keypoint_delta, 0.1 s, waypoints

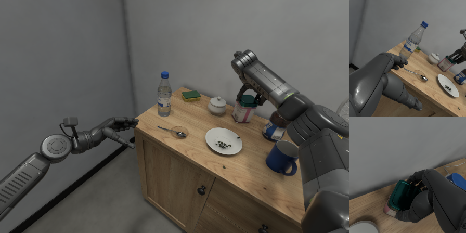R 361 387 635, -2 98 22, 100 0 8, 75, tips 15 4 125, 22 94 126, 5 94 125, -12 93 121, -27 91 109. L -120 411 409, 93 35 9, 8 6 -99, 96, tips 15 10 124, 21 -103 125, 4 -103 125, -13 -104 122, -28 -102 103. Camera 502, 4 63 78, 100 -6 0

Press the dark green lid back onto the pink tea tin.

R499526501515500498486500496t503545492i499474499m499487499r500492500l500501500 L500500500499499504499501495t500500500i500500500r500500500l500500500
